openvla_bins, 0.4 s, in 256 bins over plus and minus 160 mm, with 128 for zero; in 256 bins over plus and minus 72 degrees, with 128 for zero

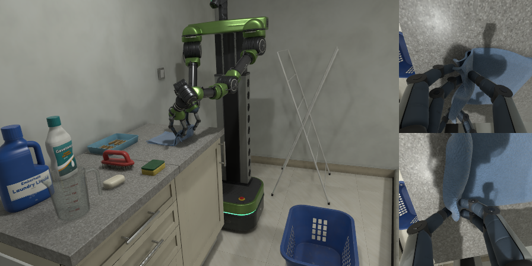R -56 -35 1610, -8 97 23, -89 -17 41, 8, tips 0 -29 145, 12 -4 144, -12 -4 145. L -112 6 1493, 4 91 41, -92 -12 38, 12, tips 0 13 145, 12 -26 145, -12 -7 149. Camera 1372, -7 -95 -30

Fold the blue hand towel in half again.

128 128 128 128 128 128 14 128 128 127 128 128 128 128 128 128 128 128 127 128 128 128 1 128 127 128 128 129 128 128 128 128
